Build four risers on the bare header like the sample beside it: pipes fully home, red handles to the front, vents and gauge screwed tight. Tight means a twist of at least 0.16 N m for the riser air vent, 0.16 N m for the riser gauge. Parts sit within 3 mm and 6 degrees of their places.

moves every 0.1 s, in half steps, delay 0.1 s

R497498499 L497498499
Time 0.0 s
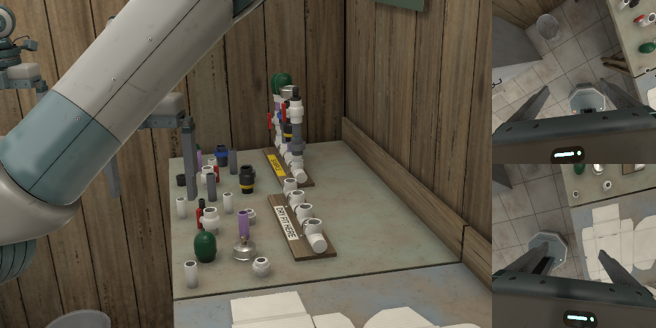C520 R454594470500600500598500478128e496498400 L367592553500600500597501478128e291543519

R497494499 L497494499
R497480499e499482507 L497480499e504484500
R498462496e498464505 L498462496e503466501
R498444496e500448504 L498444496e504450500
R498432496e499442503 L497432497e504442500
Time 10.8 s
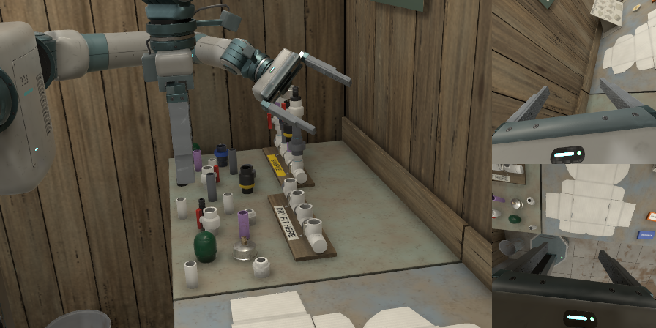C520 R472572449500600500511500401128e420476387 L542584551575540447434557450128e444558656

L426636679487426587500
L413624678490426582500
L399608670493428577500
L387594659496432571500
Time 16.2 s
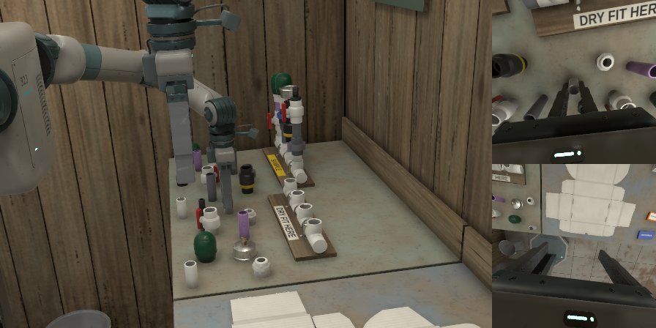C520 R472572449500600500511500401128e420476387 L477662605500600500514500401026e423575667

L502482497
L508452491
L526428471
L551420444e567474465
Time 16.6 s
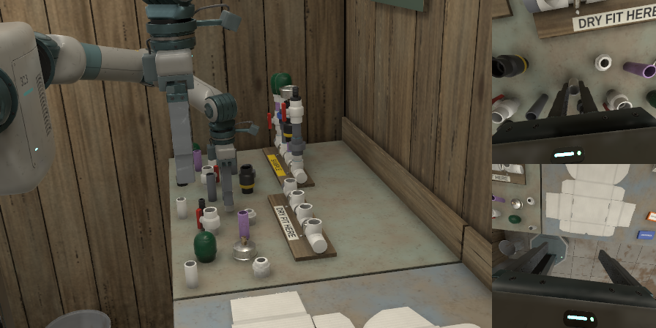C520 R472572449500600500511500401128e420476387 L478658604500600500514500401026e423575667

L574432416e598480439
L591448398
L600462391
L603466386
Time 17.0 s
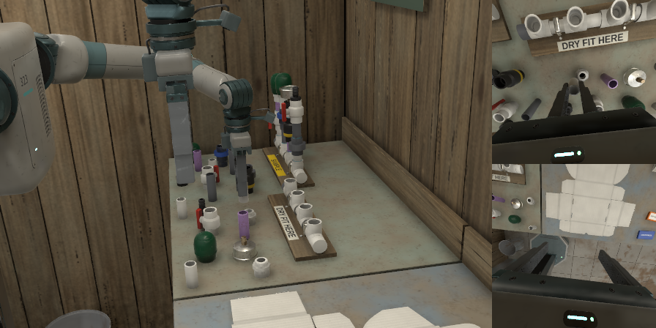C520 R472572449500600500511500401128e420476387 L491648591499600500514500401026e436571659

L602468388
L603468386
L602470388
L603470386
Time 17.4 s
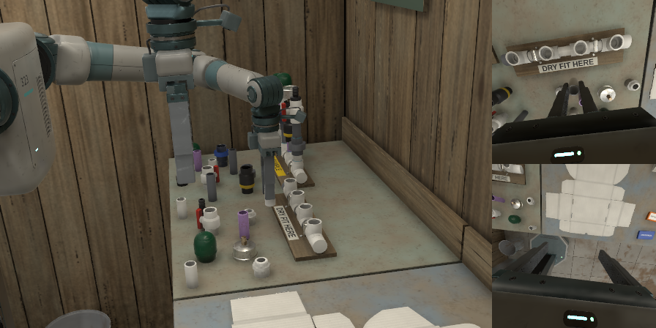C520 R472572449500600500511500401128e420476387 L508643572499600500514500401026e454571642

L602474388e577486367
L600478391e569482364
L582490411e554484383
L553508440e531500419
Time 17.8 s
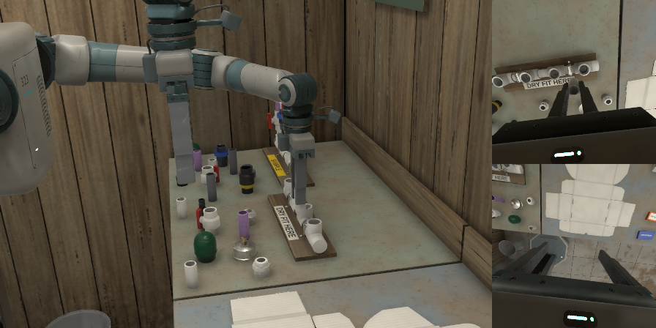C520 R472572448500600500511500401128e420476387 L525639554499600500514500401026e468569620

L528518472
L509518492
hold
hold
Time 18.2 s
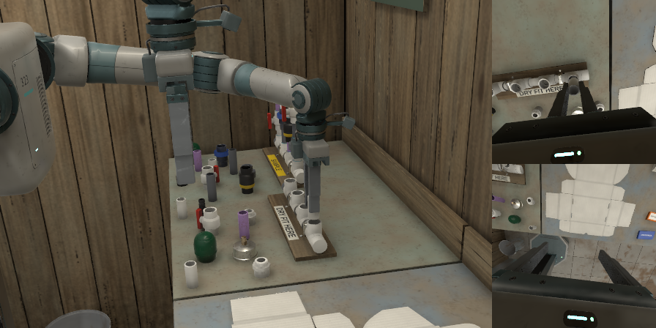C520 R472572448500600500511500401128e420476387 L530641548500600500514500401026e472569610

hold
hold
hold
hold
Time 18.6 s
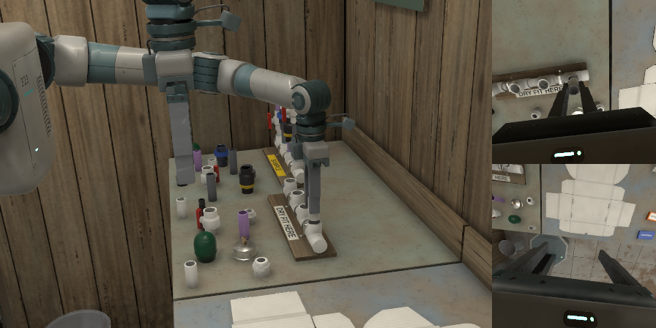C520 R472572448500600500511500401128e420476387 L530642548500600500514500401026e471569610

hold
hold
L498498503
L497498505
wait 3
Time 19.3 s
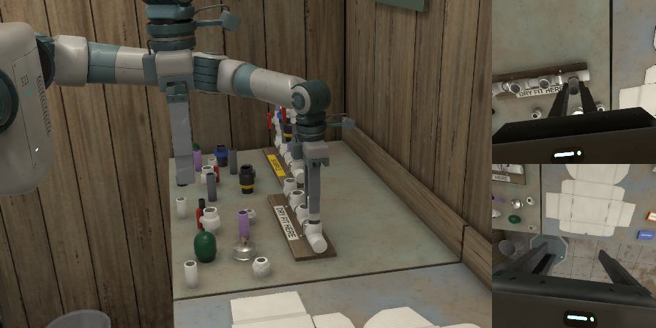C520 R472572448500600500511500401128e420476387 L530642548500600500514500401026e471569610

hold
L496504502
L495510504
L495520504
L496528502
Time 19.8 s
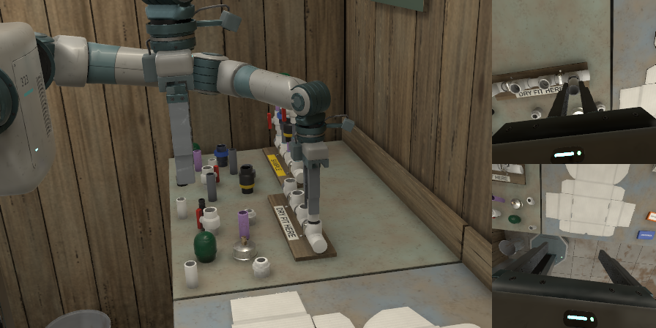C520 R472572448500600500511500401128e420476387 L530643549500600500514500401026e471570610

L498534503
L497538501
L499542502
hold
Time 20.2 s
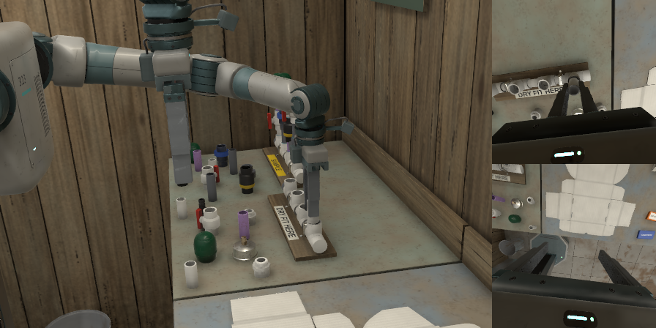C520 R471572448500600500511500401128e420476387 L530644549500600501514501401026e471571609

hold
L489526503498500503500
hold
hold
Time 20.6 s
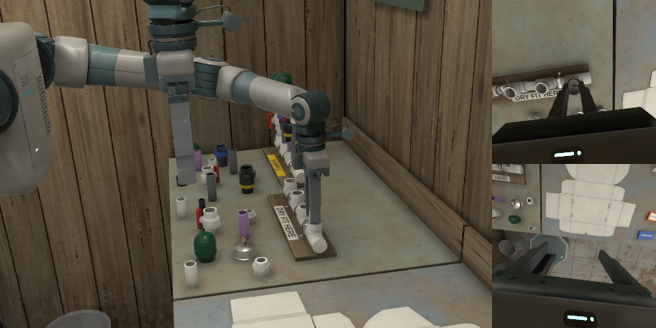C520 R472572448500600500511500401128e420476387 L531648548501600500514500401026e471573610

L492498502
L492482502
L492468502
L492456502
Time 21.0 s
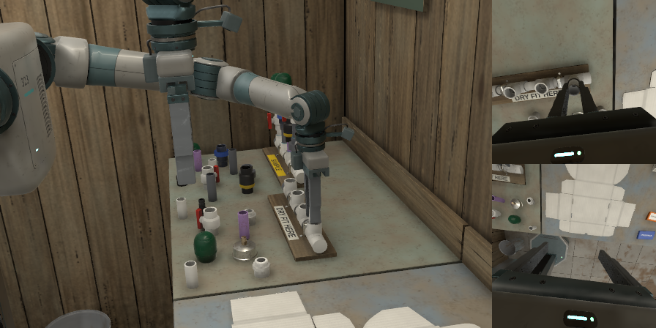C520 R473572448500600500511500401128e420476387 L531648548501600500514500401026e471573610

L492452502
L492470502
hold
hold
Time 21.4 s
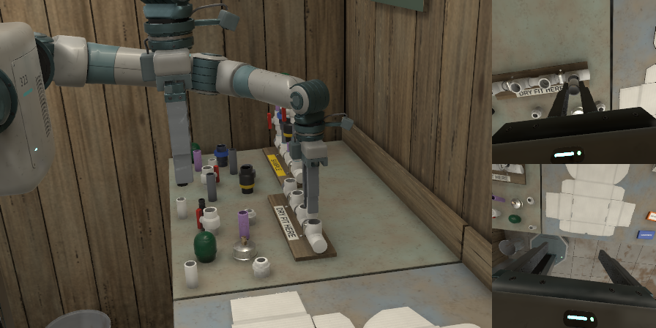C520 R472572448500600500511500401128e419476387 L530642549500600500514500401026e471570611

hold
hold
hold
L496496502
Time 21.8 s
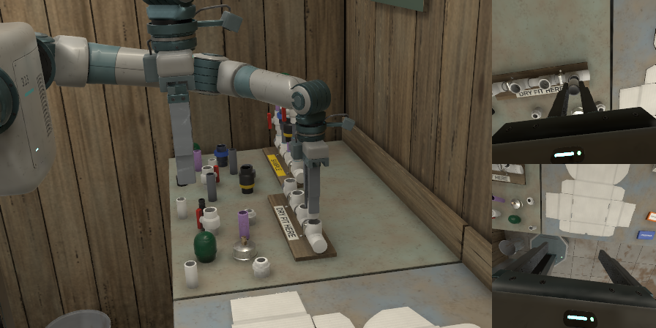C520 R472572448500600500511500401128e420476387 L530642549500600500514500401026e471570610

hold
hold
L499504502500500496500
L502508501501500491500
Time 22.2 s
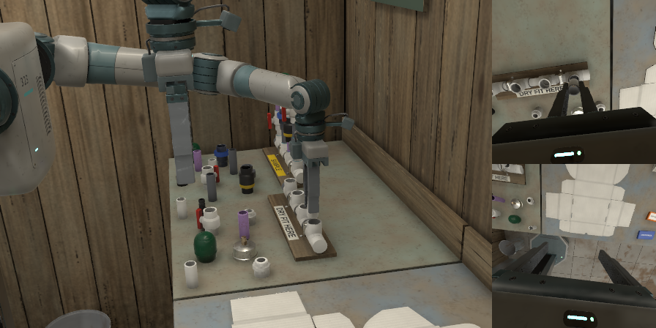C520 R472572448500600500511500401128e420476387 L530642549500600500514500401026e471570611

L502512501501500487500
L502512501501500487500
L502512501502500489500
L500512500e500500500
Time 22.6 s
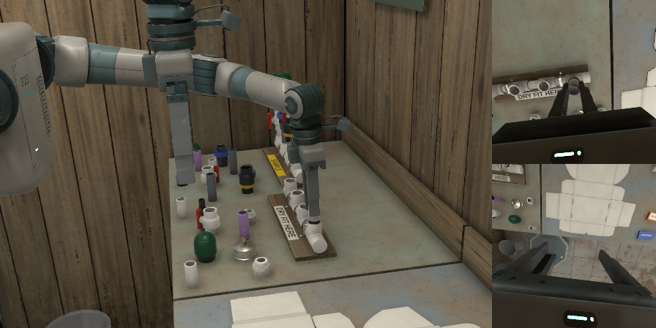C520 R472572448500600500511500401128e420476387 L531644549506600501514500401026e470571612

L500512500e499504497
L497512501e499504497
L497512501
L499498502
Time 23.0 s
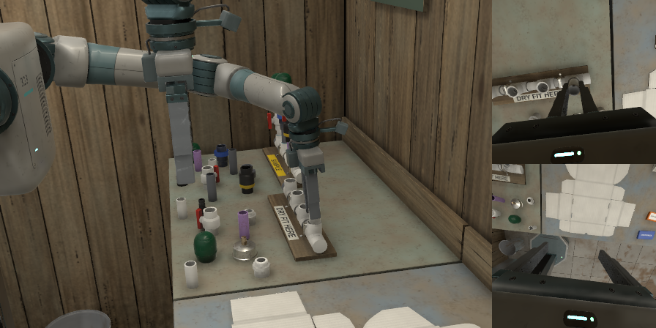C520 R472572448500600500511500401128e420476387 L531646548508600501514500401026e470572613

L499496502
hold
hold
hold
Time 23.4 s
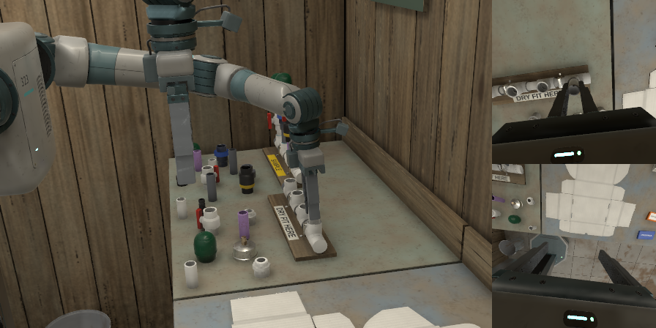C520 R472572448500600500511500401128e420476387 L531646548507600501514500401026e470572612

hold
L499498502
L499502502
L497506501
L497508501
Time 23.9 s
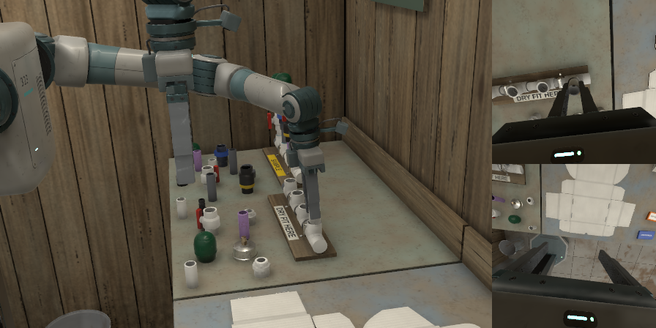C520 R472572448500600500511500401128e420476387 L531646548508600501514500401026e470572613

hold
hold
L499506502
hold
L499506502
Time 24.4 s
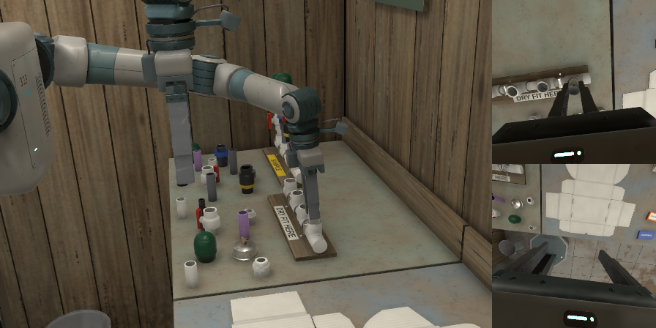C520 R472572448500600500511500401128e420476387 L531646548508600501514500401026e470572612

hold
L496506502
hold
L499504502
hold
L499500502499500497500
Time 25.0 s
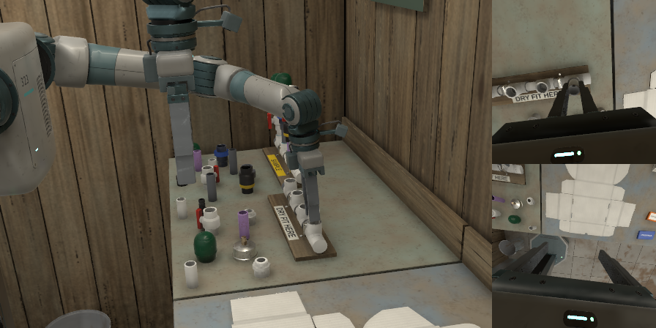C520 R472572448500600500511500401128e420476387 L531647548508600501514500401026e470572613

L499504502
L499508502
L499510502
L499512502
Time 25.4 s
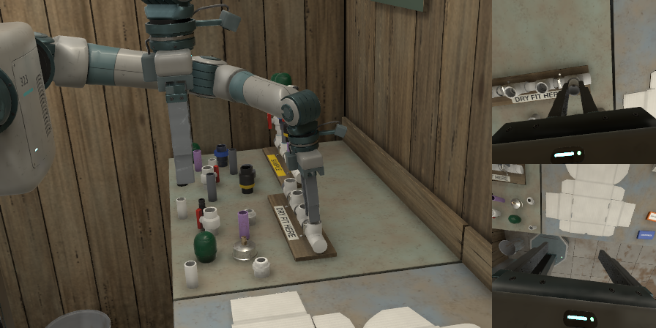C520 R472572448500600500511500401128e420476387 L531648548509600501514500401026e470573613

L499510502
L497510501
L497508501
L497508501
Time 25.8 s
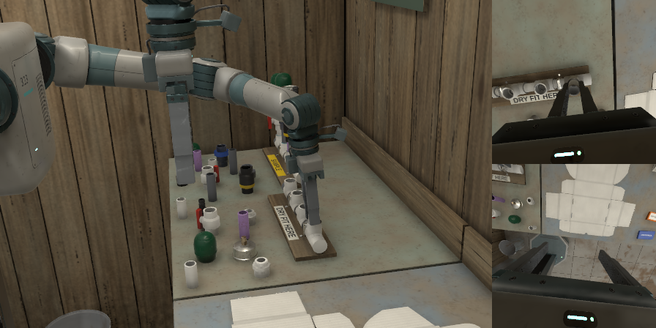C520 R472572448500600500511500401128e420476387 L531650548509600501514500401026e469574613

L497510501
hold
hold
hold
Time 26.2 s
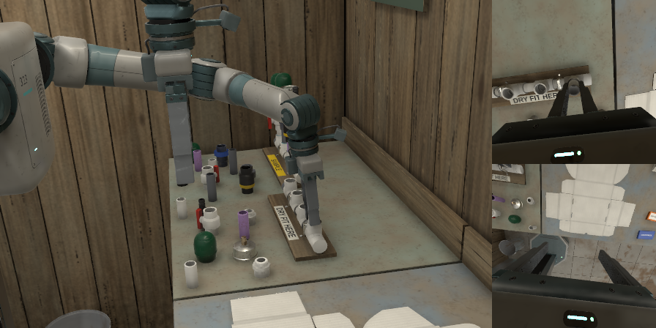C520 R472572448500600500511500401128e420476387 L531650548509600501514500401026e469574612

L499510502501500498500
L496508502
hold
L499498502500500500500
hold
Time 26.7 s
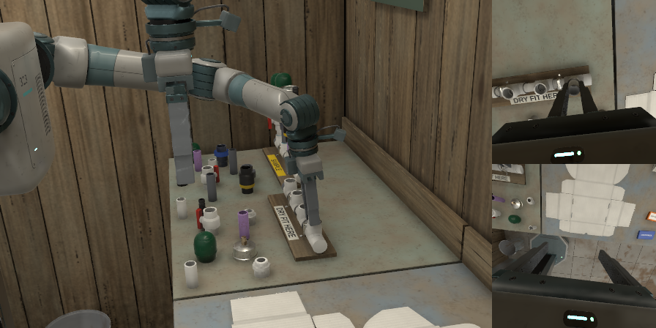C520 R472572448500600500511500401128e420476387 L531650548510600502514500401026e469574612

hold
hold
hold
L499498502498500499517
hold
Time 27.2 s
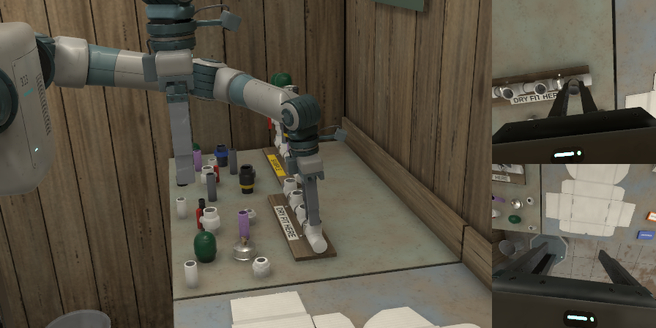C520 R472572448500600500511500401128e420476387 L531650548509600502514500401026e469574612

hold
hold
L497490501
L496462502
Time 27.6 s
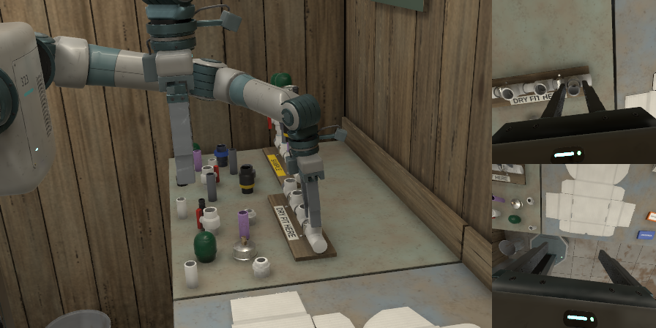C520 R472572448500600500511500401128e420476387 L531650548509600501514500401043e469574613

L489430503
L457408510501500503500
L419410516500500504500
L382442529499500506500e472474576
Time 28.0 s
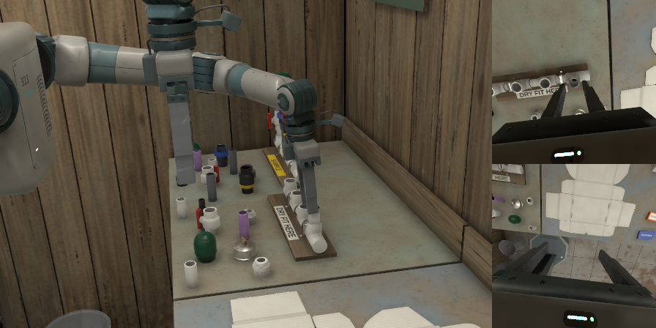C520 R472572448500600500511500401128e420476387 L528639549509600501514500401043e469570615

L360480542498500508500e459496587
L352508560498500511500
L356526574498500511500
L370548577498500511500
